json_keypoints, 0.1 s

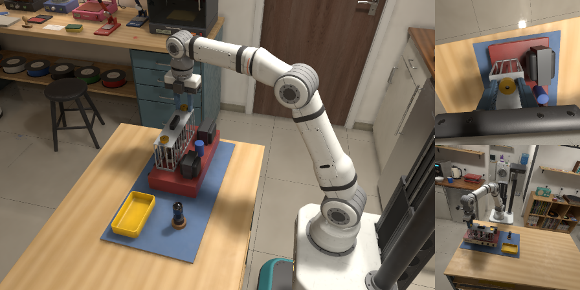R 613 -191 1050, 0 0 -100, -99 11 0, 34. Base. Camera 314 731 1698, 14 -75 -65, -98 -21 2
{"arm": {"points": [613.3, -190.9, 1170.4, 639.8, -194.1, 1050.4, 586.5, -188.3, 1050.4]}, "base": [0.0, 0.0, 0.000]}

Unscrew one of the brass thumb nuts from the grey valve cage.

{"arm": {"points": [613.0, -190.4, 1170.2, 634.3, -206.4, 1050.1, 591.0, -174.7, 1050.2]}, "base": [0.2, 0.0, 0.000]}
